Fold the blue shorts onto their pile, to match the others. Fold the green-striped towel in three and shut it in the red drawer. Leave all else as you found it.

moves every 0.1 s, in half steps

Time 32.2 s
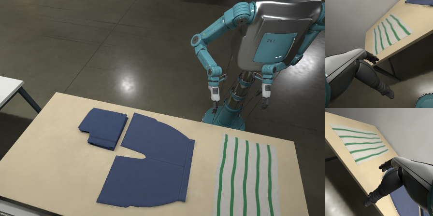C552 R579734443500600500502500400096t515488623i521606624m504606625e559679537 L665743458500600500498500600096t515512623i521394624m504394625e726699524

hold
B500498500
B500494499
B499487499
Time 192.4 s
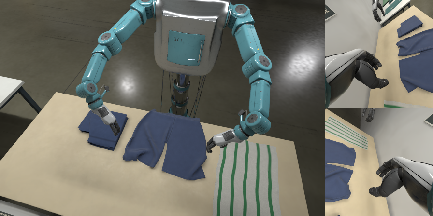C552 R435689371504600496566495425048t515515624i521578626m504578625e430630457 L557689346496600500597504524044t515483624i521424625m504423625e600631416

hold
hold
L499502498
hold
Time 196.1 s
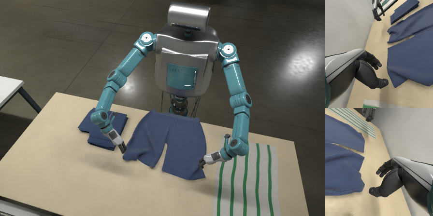C552 R435742371503600497566495425048t515515624i521578626m504578625e426693458 L557742346497600500597503525044t515483624i521424625m504423625e604694416

R500546500e494556502 L500546500e506556500
R500544500e494554502 L500544500e506556498
R500542500e492552502 L500540500e508554498
R500542500e492554502 L500542500e508554498
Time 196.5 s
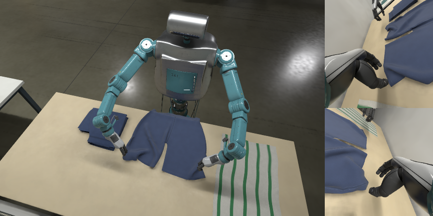C552 R435750371503600497566495425048t515515624i521578626m504578625e425704459 L557751346497600500597503525044t515483624i521424625m504423625e605705415

R500540500e492556502 L500542500e508556498
R500538500e492556501 L500538500e508558498
R500532500e490554501 L500532500e510556497
R500524500e494544502 L500524500e508544498
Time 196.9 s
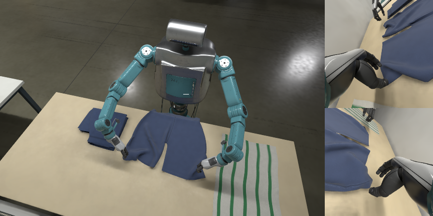C552 R435759371503600497566495425048t515515624i521578626m504578625e423716459 L557760346497600500597503525044t515483624i521424625m504423625e607717415

R500514500e498528501 L500514500498500501500e502528499
R500506500498500501500e503512501 Le499512503
Re503504501
hold
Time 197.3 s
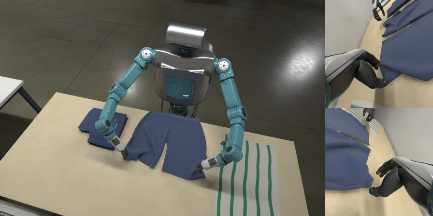C552 R435761371503600496566495425048t515515624i521578626m504578625e422720459 L557761346497600499597503525044t515483624i521424625m504423625e607721415

R500502500
hold
Rt500499500i500501500m500501500
R501506502t500495500i500505500m500505500 L498506501
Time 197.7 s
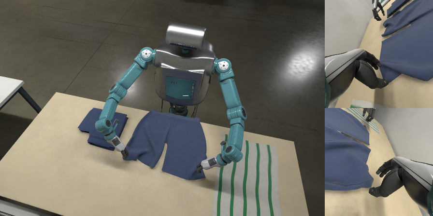C552 R435761371503600496566495425049t515515624i521579626m504579625e422720459 L557761346497600499597503525044t515483624i521424625m504423625e607721415

R501514504 L498514501
R504520507502498499500 L498520501
R505524509 L498524501
R505528509500496500500 L498526501
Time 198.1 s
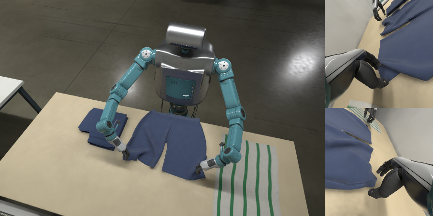C552 R436765372503600497566495425057t515511624i521583626m504583625e423722460 L556765346497600499597503525044t515483624i521424625m504423625e607722415

R505528509 L497528499
R506530511500498500500 L497530499
R506530511500498500500 L496530501
R506528511500496500500 L496528501
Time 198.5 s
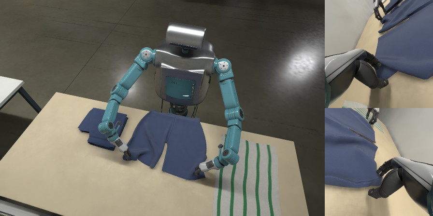C552 R437771374503600496568495427057t515511624i521583626m504583625e423724462 L556771346497600499597503525044t515483624i521424625m504423625e605724416

R505526509 L496526501
R502522508502498499500 L498524501499500498500
R502520508 L500520500
R502512506500498500500 L500512500
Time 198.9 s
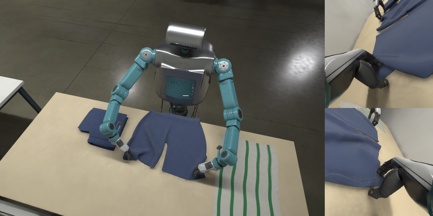C552 R438775376504600497569495428057t514511624i521583626m504583625e424726463 L555775346497600499597503524044t515483624i521424625m504424625e603725416

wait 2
Rt502500500i500499500m500499500
R500508500 Li501499500
Rt502503500 Lt500498500i501501500m500501500
Ri500499500 L500506500t501496500i500502500
Rt502510500i500495500m500497500 Lt501490499i500506499m500503499
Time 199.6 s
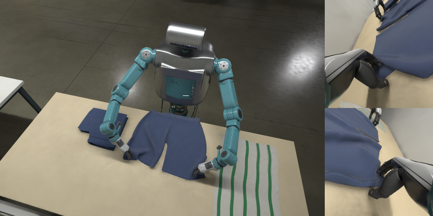C552 R438775376503600497570496429056t514511624i521582626m504582625e424726463 L555776346497600499597503525043t515482624i521425625m504424625e603725416

Rt502520498i500489499m500494499 L497506499t501481497i499512498m500506499
Rt503527496i499484498m500492499 Lt502476494i499516497m500508499
R500508500t502527493i499483496m500490498 Lt502478493i500515496m500509498
Rt502523493i499483496m500488498 L500504500501500502500t501487496i500511498m500508499
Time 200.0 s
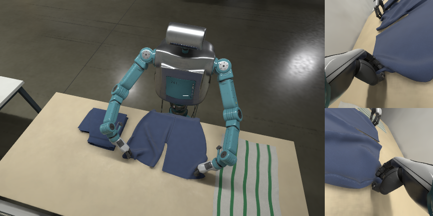C552 R438776376504600497570495429019t517536621i520567624m504573624e424726463 L555776346497600499597503525011t516461620i521436623m504433623e603725416

Rt501512497m500490499 Lt500494499i500509498
R498502501499500498500t500500501i500496500m500495500 Lt500499501i500505500
Rt499497503i501498501m500497501 L500504500501502502500t501500501m500502501
Rt499495503i501499501 Lt501502501i500502500m500501501
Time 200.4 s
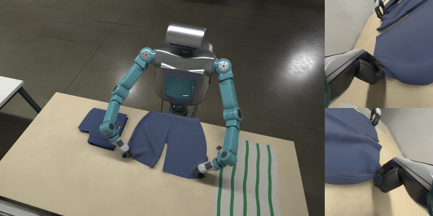C552 R438776376505600496570494429006t517542620i520561623m504565624e424727463 L555776346496600499597505524004t515459621i521442623m504438623e603725416

R498504501498500501500t499495502i500501501m500499501 L500504500501500502500t501503501i500501500
R498504501497500499500t499493502i500502501 L500504500499500503500
Rt499491502i500504502m500500501 Lt501498500i500502500m500501500
R500504500499500498500t499495502 L500504500499500503500t501495499i500503499m500502500
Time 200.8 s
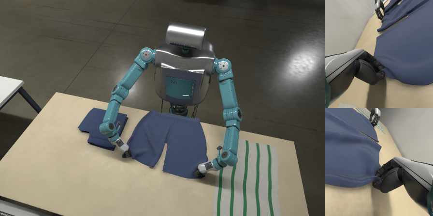C552 R438776376505600495570493429012t516536622i521562624m504564625e424727464 L554776346494600498597507524005t516461621i521443623m504439623e603725416

Rt500497501m500501500 Lt502486495i499509497m500505499
R501506502499500498500t501509498i500494498m500497499 L500504500499500503500t503478490i499514494m500507497
Rt502520493i500487495m500493497 L499504498499500504500i499515494m500507497
R501506502497500499500t503527488i499482493m500490496 Lt503479490
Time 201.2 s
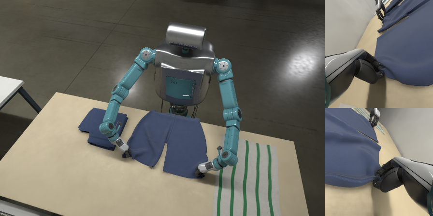C552 R438776376506600494569491429004t516541621i521559623m504562624e424727464 L554776346491600497597509524001t515459621i520443623m504442623e603726417

R500504500497500499500 L500502500501500502500t503478490i500516494m500506498
Rm500494498 Lm500506498
R499502498499500498500t503520490i500485494 Lt503477489i499517493m500507498
Ri500484494m501495499 Lm501508498
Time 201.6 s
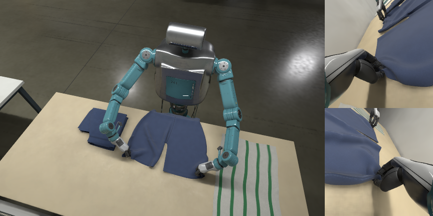C552 R438776376507599493569490429000t516543621i520559623m504558622e424728465 L554776345490599498597510524000t515458622i522444624m504443623e603726417

Rt503521490i500483494 Lt504477489i498517493
Rm500494498 L500504500t504476489
Rt503522490m500494498 Li499518492
Rt502523489i499482493m500494498 Lt504475488m500508496
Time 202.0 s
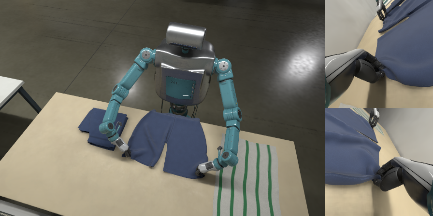C552 R438776376508599493569489429000t516543622i521558624m504556623e424728465 L554776345490599497597510524000t515458622i524445624m505444624e603726417

Rm500494498 Lm500509496
Rt502524488i499481492m500493497 Lt503475488i492515494
Li492513494
Li495516493
